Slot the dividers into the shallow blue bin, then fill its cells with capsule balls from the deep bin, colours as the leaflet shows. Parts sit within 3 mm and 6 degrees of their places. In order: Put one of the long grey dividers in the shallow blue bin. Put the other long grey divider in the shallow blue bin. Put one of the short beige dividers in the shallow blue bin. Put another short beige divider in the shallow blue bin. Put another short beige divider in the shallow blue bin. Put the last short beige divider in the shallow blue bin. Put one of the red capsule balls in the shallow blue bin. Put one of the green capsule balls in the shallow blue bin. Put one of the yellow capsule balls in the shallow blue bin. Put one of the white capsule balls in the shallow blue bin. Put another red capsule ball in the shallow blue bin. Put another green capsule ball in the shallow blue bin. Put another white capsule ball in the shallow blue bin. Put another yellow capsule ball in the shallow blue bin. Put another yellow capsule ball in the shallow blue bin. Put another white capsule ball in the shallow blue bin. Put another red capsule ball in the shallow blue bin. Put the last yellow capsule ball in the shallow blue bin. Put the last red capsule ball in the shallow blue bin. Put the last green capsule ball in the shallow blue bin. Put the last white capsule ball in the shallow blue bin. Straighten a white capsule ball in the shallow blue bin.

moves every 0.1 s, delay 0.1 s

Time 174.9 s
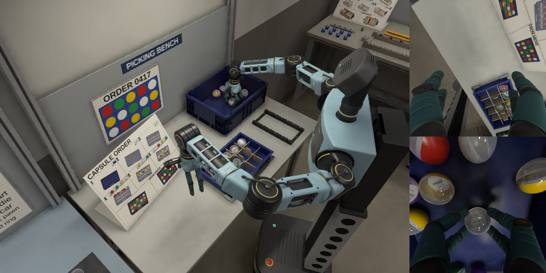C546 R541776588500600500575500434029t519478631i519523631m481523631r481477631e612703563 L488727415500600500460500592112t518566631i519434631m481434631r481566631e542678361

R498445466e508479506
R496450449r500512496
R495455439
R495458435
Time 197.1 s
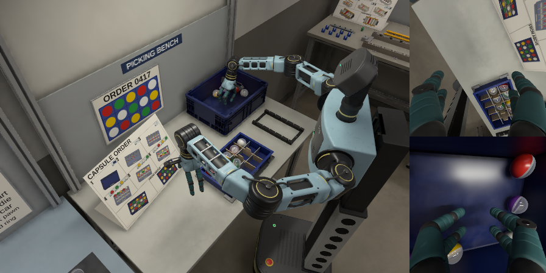C546 R533768579488598482436478427042t519471631i519528631m481529631r481471631e610702562 L488727415500600500460500592112t518566631i519434631m481434631r481566631e542678361

R570498524496497475500
R570498524496498475500
R567498522496498476500
R550499516497498482500
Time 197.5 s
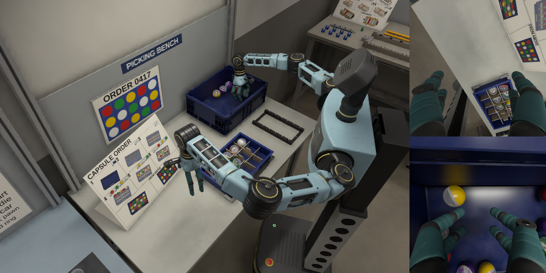C546 R555768587514596478433493426042t519471631i519528631m481529631r481471631e615701564 L488727415500600500460500592112t518566631i519434631m481434631r481566631e542678361

hold
hold
R504499499500500497500
hold
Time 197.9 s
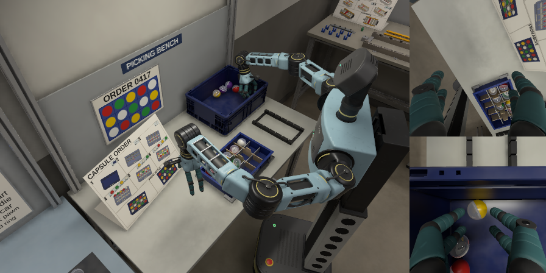C546 R565768591526594476434499425042t519471631i519528631m481529631r481471631e615701564 L488727415500600500460500592112t519566631i519434631m481434631r481566631e542678361

hold
hold
R506511496
R509522493e504503501
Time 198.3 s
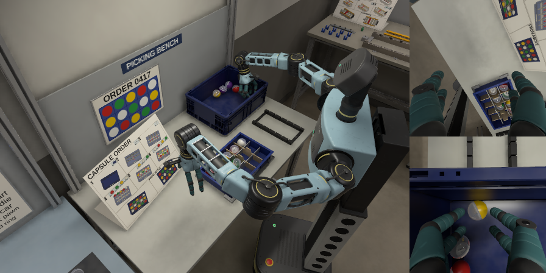C546 R565768591527593476434500425042t519471631i519528631m481529631r481471631e615701564 L488727415500600500460500592112t519566631i519434631m481434631r481566631e542678361

R511527492501500500500e505505502
R509524493
R507515495
R504508497
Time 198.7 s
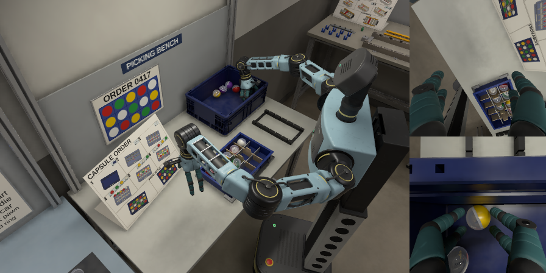C546 R568776589527593477434500425042t519471631i519528631m481529631r481471631e617702565 L488727415500600500460500592112t519566631i519434631m481434631r481566631e542678361

hold
hold
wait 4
R501498497
hold
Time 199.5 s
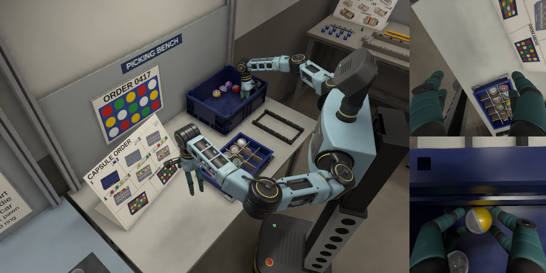C546 R569777588527593477434500425042t519471631i519528631m481529631r481471631e618703565 L488727415500600500460500592112t518566631i519434631m481434631r481566631e542678361

hold
hold
hold
Rt500511500i500490500m500489500r500511500
Rt500502500i500496500m500496500r500504500
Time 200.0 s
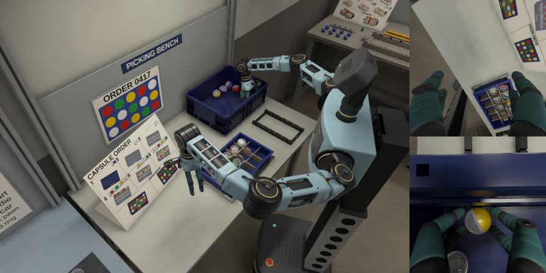C546 R569777588527593477434500425042t519471631i519528631m481529631r481471631e618702565 L488727415500600500460500592112t518566631i519434631m481434631r481566631e542678361

Rt500503500r500503500
Rt500501500i500499500m500498500r500502500
Rt500506499i500493498m500493498r500508498
Rt500508498i500489497m500488497r500512497
